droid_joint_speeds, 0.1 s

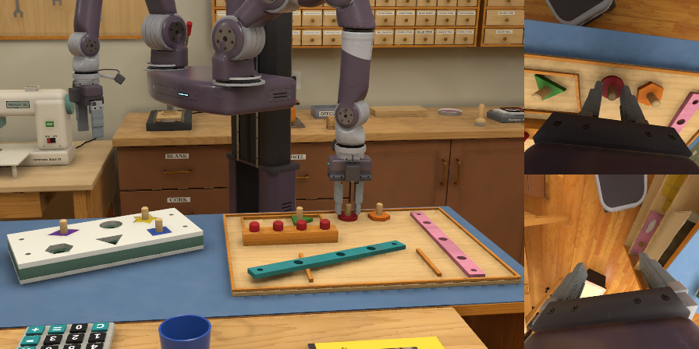R joints -12 10 40 116 0 13 12, 323 -133 167, 0 0 -100, 0 100 0, 94. L joints 111 48 27 107 2 -2 -58, -51 473 35, 0 0 -100, -82 57 0, 34. Torso joints 852. Base. Camera 925 1455 501, -57 -77 -27, -80 60 0

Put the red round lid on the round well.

[-0.01, 0.00, 0.00, 0.00, -0.01, 0.00, 0.01, 0.00, -0.01, 0.01, -0.03, -0.01, 0.05, 0.04, -0.04, 1.00, 0.000, 0.000, 0.000, 0.00]
